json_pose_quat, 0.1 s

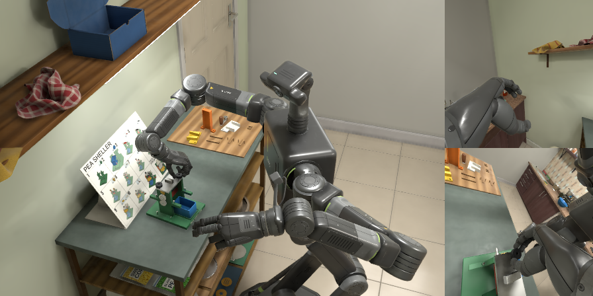R 384 -228 166, 0 1 -100, -97 -25 0, 20, tips 15 30 124, 24 65 125, 6 65 124, -10 41 66, -21 39 59. L 334 421 507, 61 -45 -65, -80 -35 -50, 61, tips 15 -8 124, 24 -85 125, 6 -85 125, -10 -40 66, -21 -39 59. Base. Camera 406 1268 1382, -11 -80 -59, -99 16 -3
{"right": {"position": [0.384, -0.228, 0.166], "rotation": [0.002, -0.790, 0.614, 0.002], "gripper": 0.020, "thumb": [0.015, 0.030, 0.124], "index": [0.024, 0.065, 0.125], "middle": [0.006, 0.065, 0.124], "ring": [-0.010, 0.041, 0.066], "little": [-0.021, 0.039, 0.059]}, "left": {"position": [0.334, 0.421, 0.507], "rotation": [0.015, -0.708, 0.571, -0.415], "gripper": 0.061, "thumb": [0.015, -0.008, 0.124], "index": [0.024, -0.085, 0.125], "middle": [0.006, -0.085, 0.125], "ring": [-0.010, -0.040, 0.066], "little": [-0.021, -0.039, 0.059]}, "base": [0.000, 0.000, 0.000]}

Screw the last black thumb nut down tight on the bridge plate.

{"right": {"position": [0.383, -0.229, 0.166], "rotation": [0.002, -0.771, 0.637, 0.001], "gripper": 0.005, "thumb": [0.015, 0.040, 0.121], "index": [0.023, 0.060, 0.124], "middle": [0.006, 0.061, 0.123], "ring": [-0.010, 0.041, 0.065], "little": [-0.021, 0.039, 0.058]}, "left": {"gripper": 0.062, "little": [-0.021, -0.039, 0.060]}}
